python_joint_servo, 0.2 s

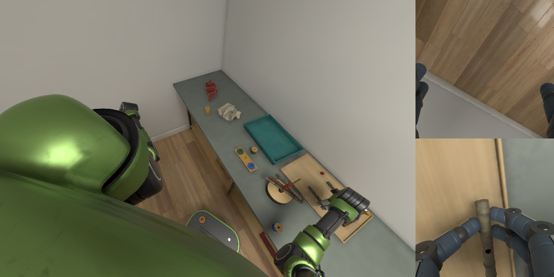R joints 22 9 92 -9 -64 -165, 538 -422 61, -3 2 -100, -81 58 3, 9, tips 0 -13 144, 12 12 147, -12 13 146. L joints 62 32 62 -37 -111 -71, 283 730 93, 0 0 -100, -100 0 0, 126, tips 0 75 145, 12 -74 147, -12 -74 147. Torso joints 681. Base. Camera 94 39 876, 48 30 -83, 53 -85 0
right.servo_j([0.387, 0.151, 1.613, -0.161, -1.115, -2.888])
right.gripper.move(0.009)
right.move_thumb(0.000, -0.013, 0.144)
right.move_index(0.012, 0.012, 0.147)
right.move_middle(-0.012, 0.013, 0.146)
left.servo_j([1.080, 0.565, 1.089, -0.654, -1.946, -1.235])
left.gripper.move(0.126)
left.move_thumb(0.000, 0.075, 0.145)
left.move_index(0.012, -0.074, 0.147)
left.move_middle(-0.012, -0.074, 0.147)
torso.move(0.681)
base.move(0.000, 0.000, 0.000)

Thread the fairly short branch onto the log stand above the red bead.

right.servo_j([0.343, 0.127, 1.836, -0.151, -1.321, -2.911])
right.gripper.move(0.000)
right.move_thumb(0.000, 0.001, 0.138)
right.move_index(0.012, 0.000, 0.141)
right.move_middle(-0.012, 0.000, 0.141)
